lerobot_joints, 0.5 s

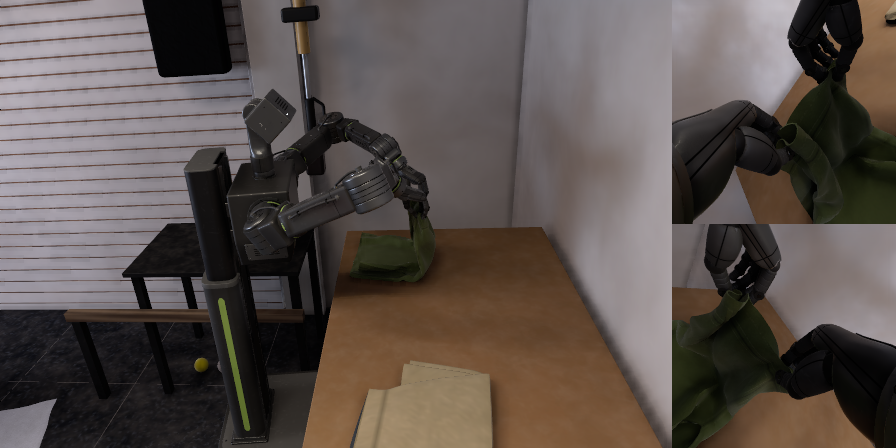R joints 120 25 -107 118 66 -66 88, 486 10 220, 12 3 -99, 96 25 13, 0, tips 12 41 100, 16 50 106, 3 48 104, -11 44 102, -24 45 92. L joints 115 55 -106 121 77 -50 41, 504 122 221, 11 -8 -99, -83 54 -13, 0, tips 14 -40 101, 18 -51 106, 3 -48 105, -11 -44 102, -24 -45 92. Torso joints 626. Base. Camera 274 -1395 888, -2 90 -43, 100 -2 -8
{"right_j1.pos": 119.6, "right_j2.pos": 24.8, "right_j3.pos": -107.4, "right_j4.pos": 118.3, "right_j5.pos": 65.8, "right_j6.pos": -66.2, "right_j7.pos": 87.9, "right_grip.pos": 0, "right_thumb_x.pos": 12.5, "right_thumb_y.pos": 41.2, "right_thumb_z.pos": 100.5, "right_index_x.pos": 16.4, "right_index_y.pos": 50.4, "right_index_z.pos": 105.7, "right_middle_x.pos": 3.2, "right_middle_y.pos": 48.1, "right_middle_z.pos": 104.3, "right_ring_x.pos": -11.0, "right_ring_y.pos": 44.2, "right_ring_z.pos": 102.5, "right_little_x.pos": -23.5, "right_little_y.pos": 45.2, "right_little_z.pos": 91.8, "left_j1.pos": 115.1, "left_j2.pos": 55.0, "left_j3.pos": -106.3, "left_j4.pos": 121.1, "left_j5.pos": 76.7, "left_j6.pos": -49.6, "left_j7.pos": 41.5, "left_grip.pos": 0, "left_thumb_x.pos": 14.4, "left_thumb_y.pos": -40.0, "left_thumb_z.pos": 101.1, "left_index_x.pos": 18.1, "left_index_y.pos": -51.2, "left_index_z.pos": 105.7, "left_middle_x.pos": 3.3, "left_middle_y.pos": -47.7, "left_middle_z.pos": 104.7, "left_ring_x.pos": -10.7, "left_ring_y.pos": -43.6, "left_ring_z.pos": 102.3, "left_little_x.pos": -23.7, "left_little_y.pos": -44.9, "left_little_z.pos": 91.8, "t1.pos": 626.0, "forward.pos": 0.0, "left.pos": 0.0, "turn_left.pos": 0.0}

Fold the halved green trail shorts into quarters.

{"right_j1.pos": 117.1, "right_j2.pos": 22.3, "right_j3.pos": -107.5, "right_j4.pos": 109.5, "right_j5.pos": 66.4, "right_j6.pos": -62.0, "right_j7.pos": 81.1, "right_grip.pos": 1, "right_thumb_x.pos": 15.5, "right_thumb_y.pos": 55.0, "right_thumb_z.pos": 93.0, "right_index_x.pos": 16.4, "right_index_y.pos": 34.4, "right_index_z.pos": 99.4, "right_middle_x.pos": 3.8, "right_middle_y.pos": 43.0, "right_middle_z.pos": 102.0, "right_ring_x.pos": -11.0, "right_ring_y.pos": 44.2, "right_ring_z.pos": 102.3, "right_little_x.pos": -23.5, "right_little_y.pos": 45.2, "right_little_z.pos": 91.8, "left_j1.pos": 113.3, "left_j2.pos": 53.7, "left_j3.pos": -106.1, "left_j4.pos": 114.0, "left_j5.pos": 78.5, "left_j6.pos": -48.1, "left_j7.pos": 36.7, "left_grip.pos": 0, "left_thumb_x.pos": 15.3, "left_thumb_y.pos": -55.2, "left_thumb_z.pos": 92.9, "left_index_x.pos": 16.9, "left_index_y.pos": -36.0, "left_index_z.pos": 99.8, "left_middle_x.pos": 3.4, "left_middle_y.pos": -41.9, "left_middle_z.pos": 101.7, "left_ring_x.pos": -10.7, "left_ring_y.pos": -43.6, "left_ring_z.pos": 102.3, "left_little_x.pos": -23.6, "left_little_y.pos": -44.8, "left_little_z.pos": 91.8, "t1.pos": 626.6, "forward.pos": -31.0, "left.pos": 1.3, "turn_left.pos": -1.4}
